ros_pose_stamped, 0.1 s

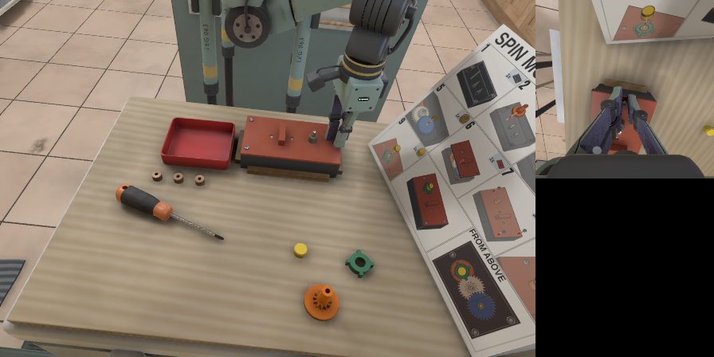R 545 238 79, 0 0 -100, 97 25 0, 8. Base. Camera 1032 135 516, -63 -3 -78, -14 99 7
pose: {position: {x: 0.5453, y: 0.2377, z: 0.0794}, orientation: {x: 0.614, y: 0.789, z: 0.002, w: 0.000}}
gripper: {position: 0.0078}
base: {forward: 0.0000, left: 0.0000, turn_left: 0.000}

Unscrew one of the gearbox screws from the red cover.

pose: {position: {x: 0.5428, y: 0.2361, z: 0.0794}, orientation: {x: 0.385, y: 0.923, z: -0.002, w: 0.002}}
gripper: {position: 0.0000}
